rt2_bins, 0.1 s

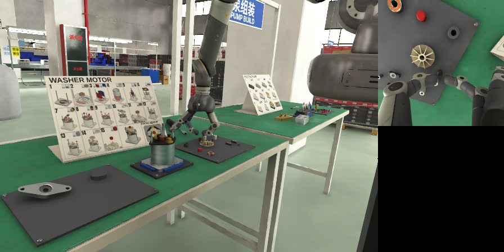R 542 -304 30, 0 0 -100, 100 2 0, 13, tips 0 -19 158, 30 123 159, 0 17 160, -30 123 158. Base. Camera 184 688 328, 37 -90 -24, -92 -39 5

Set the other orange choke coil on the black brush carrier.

0 128 128 125 127 128 129 232 128 128 128 128 128 128 128 128 128 128 128 128 128 128 128
